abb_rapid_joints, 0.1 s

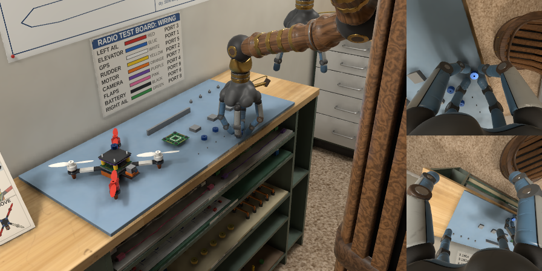R joints 70 46 -89 105 47 -101 -60, 602 -354 1061, 0 0 -100, 0 100 0, 195, tips 0 -110 179, 109 0 179, 0 109 179, -109 0 179. L joints -80 53 106 80 -54 -71 32, 565 -59 891, 0 0 -100, -72 -69 0, 32, tips 0 25 179, 25 0 179, 0 -27 179, -25 0 179. Torso joints 631. Base. Camera -449 736 1598, 73 -47 -49, -55 -83 -3
T_ROB_R: MoveAbsJ [70.4,45.6,-89.2,104.8,46.6,-100.8,-60.2], vmax, fine, tool0;
T_ROB_R: g_MoveTo 195.4;
T_ROB_R: Set_thumb [0.0,-109.6,178.9];
T_ROB_R: Set_index [109.4,0.0,179.0];
T_ROB_R: Set_middle [0.0,109.4,179.0];
T_ROB_R: Set_ring [-109.4,0.0,179.0];
T_ROB_L: MoveAbsJ [-80.2,53.3,106.4,80.3,-53.9,-70.8,32.1], vmax, fine, tool0;
T_ROB_L: g_MoveTo 31.9;
T_ROB_L: Set_thumb [0.0,25.0,178.7];
T_ROB_L: Set_index [25.0,-0.1,178.6];
T_ROB_L: Set_middle [-0.2,-26.6,178.9];
T_ROB_L: Set_ring [-25.4,-0.3,178.6];
Set_torso [631.1];
Set_base [0.0,0.0,0.0];

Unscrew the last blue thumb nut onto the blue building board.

T_ROB_L: MoveAbsJ [-80.3,53.6,106.4,80.7,-54.0,-71.1,32.0], vmax, fine, tool0;
T_ROB_L: g_MoveTo 31.5;
T_ROB_L: Set_thumb [0.0,25.0,178.1];
T_ROB_L: Set_index [25.5,-0.4,178.8];
T_ROB_L: Set_middle [0.0,-25.6,179.0];
T_ROB_L: Set_ring [-25.1,-0.3,178.7];
Set_base [-0.1,0.1,0.0];
